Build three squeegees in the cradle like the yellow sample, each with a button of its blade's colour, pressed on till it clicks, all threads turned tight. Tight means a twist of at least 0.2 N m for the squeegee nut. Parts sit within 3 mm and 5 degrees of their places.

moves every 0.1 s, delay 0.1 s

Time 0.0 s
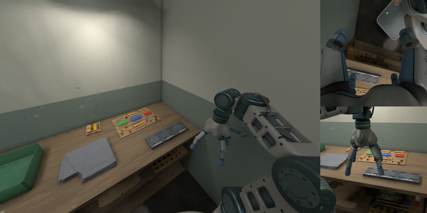C532 R564612340500600500401500489160t500407658i593500658m500593658r407500658e572555271

hold
R500497500
R500490500e501491500
R500482500e500482500
R499475500e502477500
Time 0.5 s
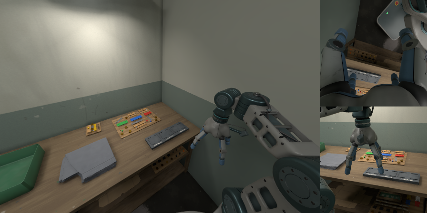C532 R564611340500600500401500488160t500407658i593500658m500593658r407500658e573555272

R500473500e504476500
R501475500e502477500
R500481500e496479500
R499489500e494486499
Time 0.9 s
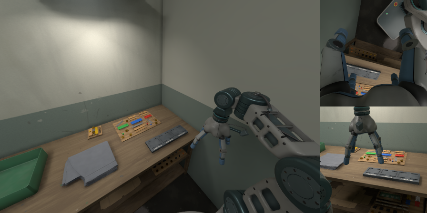C532 R564611340500600500401500488160t500407658i593500658m500593658r407500658e573555272

hold
hold
hold
B504500504
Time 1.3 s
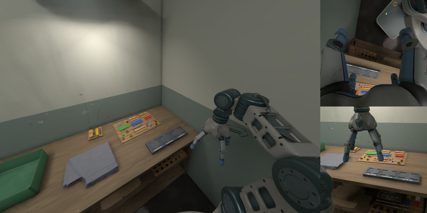C532 R564612340500600500401500489160t500407658i593500658m500593658r407500658e572555271

B513500514
B525501528
B537501542
B548502551
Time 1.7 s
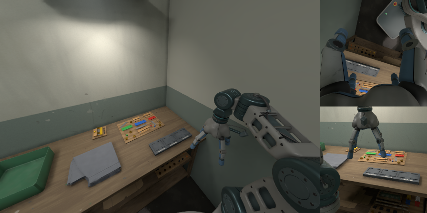C531 R564611340500600500401500489160t500407658i593500658m500593658r407500658e572555272

R499500501 B555503558
B559504563
B561504564
B560504562
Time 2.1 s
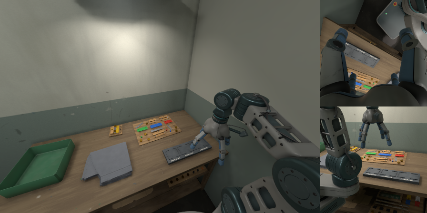C532 R564612340500600500401500489160t500407658i593500658m500593658r407500658e572555271

B556503558
B549503551
B540502542
B530501530
